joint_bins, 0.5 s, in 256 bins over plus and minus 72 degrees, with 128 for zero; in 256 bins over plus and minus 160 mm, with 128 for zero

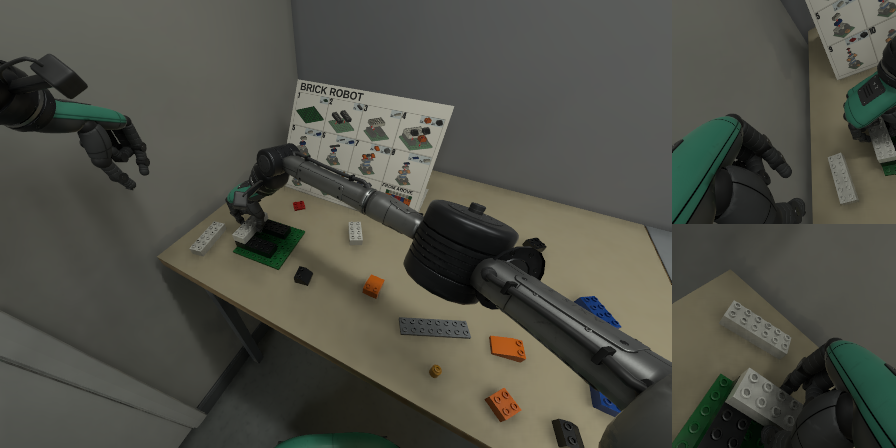R joints 75 -9 -72 43 73 -54 -20, 569 186 43, 0 1 -100, 41 91 1, 17, tips 16 24 124, 15 68 126, 6 45 62, -10 42 56, -22 42 51. L joints 79 79 -57 116 77 -73 31, 492 313 243, 1 -2 -100, -99 10 -1, 12, tips 15 -28 125, 15 -65 126, 6 -44 74, -9 -40 66, -21 -39 60. Torso joints 276. Base. Head -2 40. Camera 124 -3 483, 71 -3 -71, -4 -100 0

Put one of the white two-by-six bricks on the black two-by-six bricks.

128 128 128 129 128 128 128 57 128 125 128 128 131 128 128 127 132 128 128 131 128 126 130 128 128 128 128 128 128 128 31 128 128 128 128 128 128 128 128 128 128 128 128 128 128 128 128 128 128 128 128 128
